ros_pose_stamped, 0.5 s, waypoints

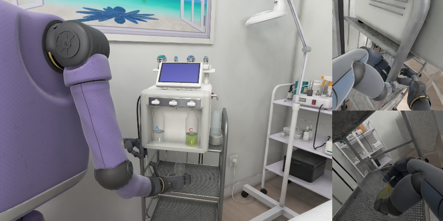R 486 -422 558, 94 4 -34, 4 -100 0, 39, tips 18 13 106, 26 67 106, 7 67 106. L 431 -271 669, -32 -77 -56, -92 38 -1, 9, tips 17 -28 104, 26 -53 107, 7 -53 107. Camera -389 -579 1075, 94 23 -24, 24 -97 0
right_pose: {position: {x: 0.4860, y: -0.4224, z: 0.5577}, orientation: {x: -0.818, y: -0.016, z: -0.575, w: 0.011}}
right_gripper: {position: 0.0387}
right_thumb: {thumb_x: 0.0182, thumb_y: 0.0126, thumb_z: 0.1056}
right_index: {index_x: 0.0263, index_y: 0.0669, index_z: 0.1064}
right_middle: {middle_x: 0.0072, middle_y: 0.0668, middle_z: 0.1064}
left_pose: {position: {x: 0.4306, y: -0.2709, z: 0.6694}, orientation: {x: 0.489, y: -0.735, z: 0.263, w: 0.389}}
left_gripper: {position: 0.0092}
left_thumb: {thumb_x: 0.0171, thumb_y: -0.0278, thumb_z: 0.1044}
left_index: {index_x: 0.0263, index_y: -0.0526, index_z: 0.1067}
left_middle: {middle_x: 0.0072, middle_y: -0.0526, middle_z: 0.1067}

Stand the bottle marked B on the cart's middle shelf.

right_pose: {position: {x: 0.4856, y: -0.4221, z: 0.5565}, orientation: {x: -0.821, y: -0.017, z: -0.571, w: 0.015}}
right_gripper: {position: 0.0478}
right_thumb: {thumb_x: 0.0185, thumb_y: 0.0072, thumb_z: 0.1057}
right_index: {index_x: 0.0263, index_y: 0.0717, index_z: 0.1066}
right_middle: {middle_x: 0.0072, middle_y: 0.0717, middle_z: 0.1066}
left_pose: {position: {x: 0.4288, y: -0.2710, z: 0.6692}, orientation: {x: 0.493, y: -0.730, z: 0.263, w: 0.393}}
left_gripper: {position: 0.0000}
left_thumb: {thumb_x: 0.0192, thumb_y: -0.0464, thumb_z: 0.0972}
left_index: {index_x: 0.0263, index_y: -0.0351, index_z: 0.0986}
left_middle: {middle_x: 0.0072, middle_y: -0.0422, middle_z: 0.1026}
